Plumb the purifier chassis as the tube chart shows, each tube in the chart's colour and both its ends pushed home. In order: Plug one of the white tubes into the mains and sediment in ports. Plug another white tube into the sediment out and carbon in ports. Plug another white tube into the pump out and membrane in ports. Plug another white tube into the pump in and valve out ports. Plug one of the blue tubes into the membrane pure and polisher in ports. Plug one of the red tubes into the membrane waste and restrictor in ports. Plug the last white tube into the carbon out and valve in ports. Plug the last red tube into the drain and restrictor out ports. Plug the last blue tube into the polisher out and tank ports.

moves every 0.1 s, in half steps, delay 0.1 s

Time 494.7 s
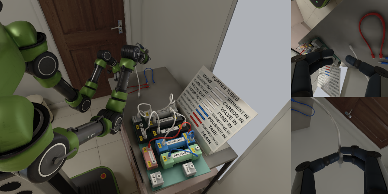C544 R498626480502522597430431517003t500491625i512510631m488512632e460656365 L464692482542579456533531589026t500522629i512479631m488479631e401686424

L522530466486470505500
L526536461480458507500
L528540457476450508500
L526540458474446509500
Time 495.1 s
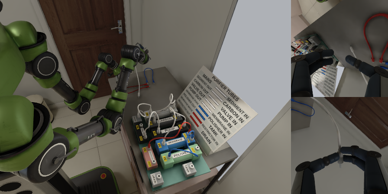C544 R498626480502522597430431517003t500491625i512510631m488512632e460656365 L467697478547577458517539590026t500522629i512479631m488479631e400688418

L526538461474444509500
L524536462474444509500
L524534462474442509500
L525534464474442509500
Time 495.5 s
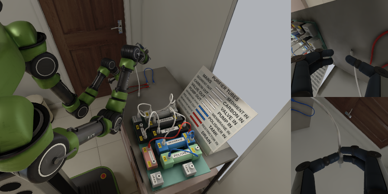C544 R498626480502522597430431517003t500491625i512510631m488512632e460656365 L472703472555574462488552585026t500522629i512479631m488479631e399689412

L526534468474442509500
L528534474474442509500
L534534485474444509500
L538534494474444509500
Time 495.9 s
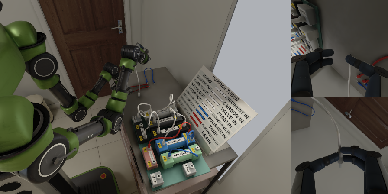C544 R498626480502522597430431517003t500491625i512510631m488512632e460656365 L476709467563572471461562568026t500522629i512479631m488479631e398690409

L543532508474444509500
L545530521474444509500
L550530538477450509500
L552532546480456507500
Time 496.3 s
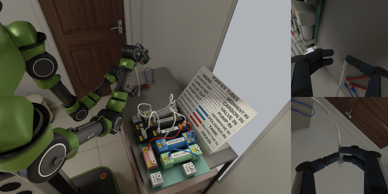C544 R498626480502522597430431517003t500491625i512510631m488512632e460656365 L483714469567572480441567544026t500522629i512479631m488479631e402689412

L546532553486470505500
L536530553
L525524547
L516516538
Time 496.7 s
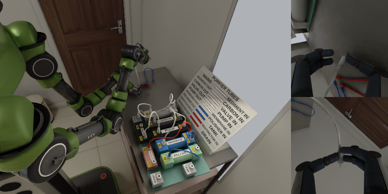C544 R499626480502522597430431517003t500491625i512510631m488512632e460656365 L490719478567572485433568529026t500522629i512479631m488479631e408686419

L508510524
L504504512
hold
hold
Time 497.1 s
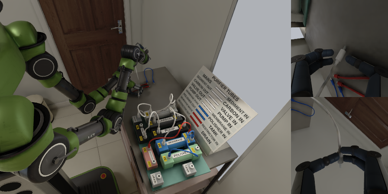C544 R498626480502522597430431517003t500491625i512510631m488512632e460656365 L492721482567572485433568528026t500522629i512479631m488479631e410685421

hold
hold
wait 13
L504498502
L506498505
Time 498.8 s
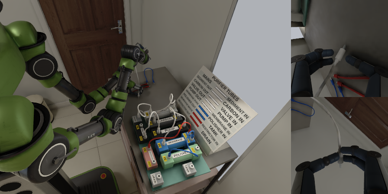C544 R498626480502522597430431517003t500491625i512510631m488512632e460656365 L492722482567572485433568528026t500522629i512479631m488479631e410685421

hold
L504496502
L502496499
hold
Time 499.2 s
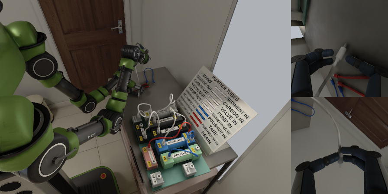C544 R498626480502522597430431517003t500491625i512510631m488512632e460656365 L493721483567572485433568528026t500522629i512479631m488479631e411685422

hold
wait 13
Lt500496500i500505500m500504500
L499500496t500495500m500505500
Lt500495500i500505500m500505500
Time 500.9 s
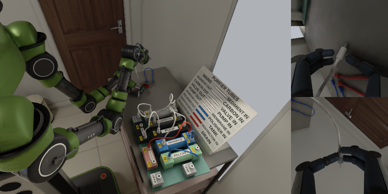C544 R498626480502522597430431517003t500491625i512510631m488512632e460656365 L493721483567572485433568528020t500519629i512482631m488482631e411685422

Lt500495500i500505500m500505500
Lt500495500i500505500m500505500
Lt500495500i500505500m500505500
Lt500495500i500506500m500505500
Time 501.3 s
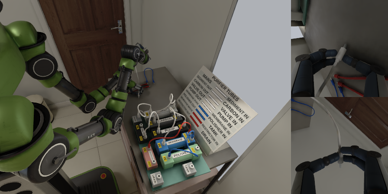C544 R498626480502522597430431517003t500491625i512510631m488512632e460656365 L493722483567572485433568528010t500514629i512487631m488487631e411685422

Lt500501500i500500499m500505500
Li500500499m500505500
Lm500505500
Lt500496498i500503499m500502499
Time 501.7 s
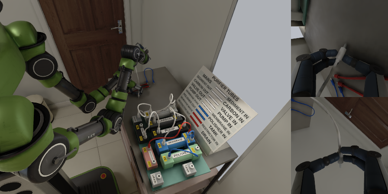C544 R498626480502522597430431517003t500491625i512510631m488512632e460656365 L493722483567572485433568528007t500514630i512487631m488493631e411685422

Lt500489494i500508496m500505496
Lt500485490i500512493m500508493
Lt500486490i500514492m500508494
Lt500488493i500515492m500506497
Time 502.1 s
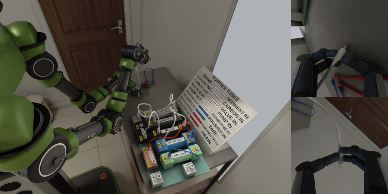C544 R498626480502522597430431517003t500491625i512510631m488512632e460656365 L493722483567572485433568528000t500508626i512487631m488499626e411685422

Lt500490495i500516491
hold
Li500517490
hold
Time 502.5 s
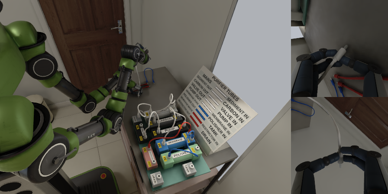C544 R498626480502522597430431517003t500491625i512510631m488512632e460656365 L493722483567572485433568528000t500508626i512487631m488500626e411685422

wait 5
Lt500490495i500518489
hold
hold
hold
hold
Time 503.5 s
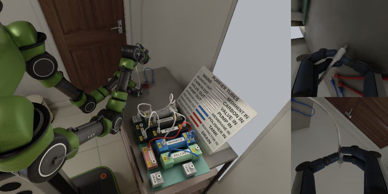C544 R498626480502522597430431517003t500491625i512510631m488512632e460656365 L493722483567572485433568528000t500508627i512487631m488500626e411685422

hold
hold
Lt500491496i500519488m500504498
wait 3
Lt500489494m500504497
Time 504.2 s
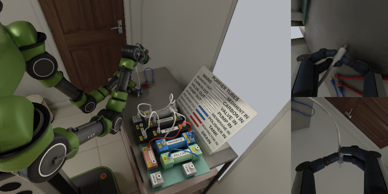C544 R498626480502522597430431517003t500491625i512510631m488512632e460656365 L493722483567572485433568528000t500509628i512488631m488501627e411685422

hold
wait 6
R499498481502500506500 L500478497t500490495i500519487
R498502464502498516500 L502456496t500483489i500524482m500509493
R497506435504496532500 L510422497502506496500t500481486i500526480m500511491
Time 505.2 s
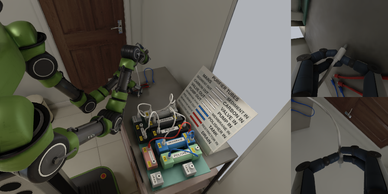C544 R498626478501522598431429517003t500491625i512510631m488512632e461657364 L493719483567572485433568528000t500508628i512488631m488501627e411685422

R495508409506494545500 L526400495502512493500t500481486
R493510386506494555500 L555394494505524486500
R492514372507492560500 L584400490507536480500t500482488i500527480
R490518366506490562500 L608408485509544476500
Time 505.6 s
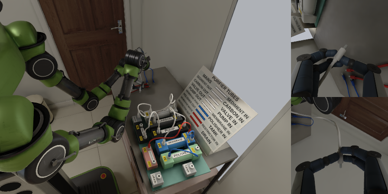C544 R498628463494518598452413513003t500491625i512510631m488512632e464664356 L500705482570569480440571536000t500507627i512488631m488503626e416682427

R489522364506490565500 L619416482510548473500
R486524364506490565500 L625422477510550473500
R485528362508492564500 L626426472511550472500
R480532363510494564500 L628428465511548472500
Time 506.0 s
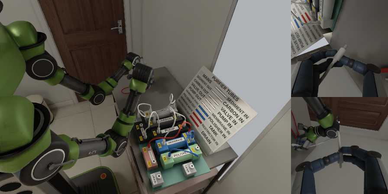C544 R496632442485511598484402508003t500491625i512510631m488512632e467672342 L520692479571560464463576553000t500507627i512488631m488503626e427675433

R477540365512496563500 L627430456511548472500t500480482i500524486
R474548367516498563500 L625434447510548470500
R472556374519502563500 L621438435509548471500
R465566382526510563500 L614446423510548473500
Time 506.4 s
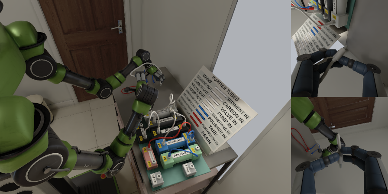C544 R492639422483497598517402500003t500491625i512510631m488512632e461683323 L539682471568552449490576564000t500505625i512487632m488503625e438666437

R459572391532520561500 L609452409510548473500
R455582402536528558500 L597460396510548473500t500484488i500523486m500507496
R455588409536534558500 L585468383508550474500t500485489i500522487m500506497
R460596420534534559500 L572476372507550475500t500483488i500523486m500508496
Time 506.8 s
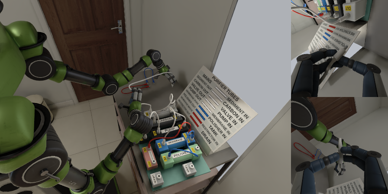C544 R487651407499477597546414480003t500491625i512511631m488512632e438691300 L556675456560546434519572567000t500506625i512487632m488503625e448658436

R468604429532532561500 L559486364507552475500t500481485i500525484m500510494
R477612442530528565500t500518486i500490494m500477486 L548496360507552475500t500481484m500510493
R486618451527526567500 L534510358505552476500
R496622461526524568500 L514522360503552478500
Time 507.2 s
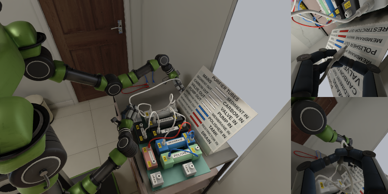C544 R483667397525465590567439458000t500493625i512499624m488513631e418689282 L564674434545541421546565560000t500505625i512487632m488503625e455655430

R503622470526524568500 L496536371503550480500
R513618480523522565500 L480558403502536486500
R518610487521520562500 L475576439501522492500
R521598492516518555500 L475578469t500483486i500524485m500508494
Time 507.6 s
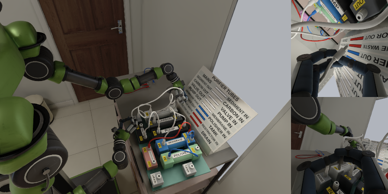C544 R485685393548467581577472443000t500493625i512498625m488513631e414686275 L562682417530540413563560549000t500505625i512487632m488503625e455658424

R520580497512514546500 L479568485t500485489i500522487m500506496
R517560500508510534500 L484554495t500488492i500519489m500503498
R512542499505508524500 L488540497t500491495i500516492m500501500
R506524498504504515500 L490526497t500492496i500515492m500501500
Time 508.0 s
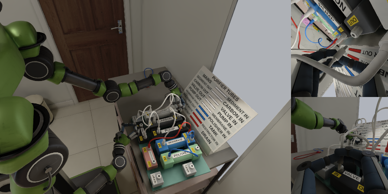C544 R488696392559474576577492437000t500493625i512498625m488513631e416687274 L560692415529539413565559548000t500506626i512486633m488502626e452661423

R502512499
R500504500
hold
hold
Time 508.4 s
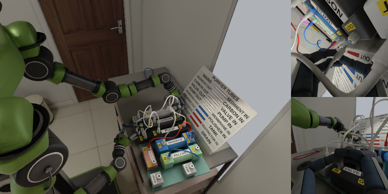C544 R489698392561476575577495436000t500493625i512498625m488513631e416687275 L559694415529539413565559548000t500506627i512486633m488501627e452662423

hold
hold
R498498501 L497498500
R497500502
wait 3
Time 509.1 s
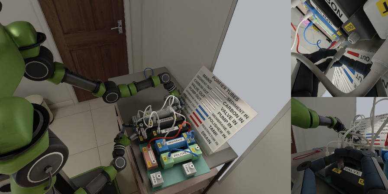C544 R489698393561476575577495436000t500493625i512498625m488513631e416687275 L559694415529539413564559548000t500506627i512486633m488501627e452662423

L497498500
hold
hold
hold
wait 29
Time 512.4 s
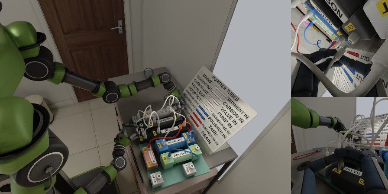C544 R489698393561476575577495436000t500493625i512498625m488513631e416687275 L559694415529539413565559548000t500506627i512486633m488501627e452662423

hold
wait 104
L497502500506500501500
L497506500510500503500
L497506500510500503500
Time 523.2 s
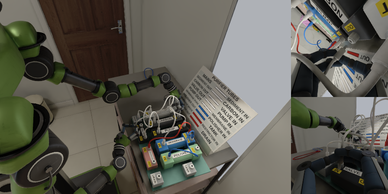C544 R489698393561476575577495436000t500493625i512498624m488513631e416687275 L559694415529540413564559549000t500506627i512486633m488501627e451662422

hold
hold
hold
hold
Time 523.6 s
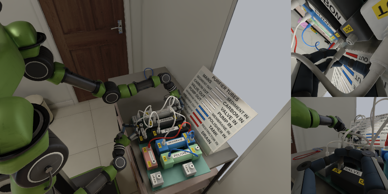C544 R489698393561476575577495436000t500493625i512498624m488513631e416687275 L559695415528544415564558551000t500506627i512486633m488501627e452662422

hold
hold
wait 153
L497498500503502500500
L499500498508502504500
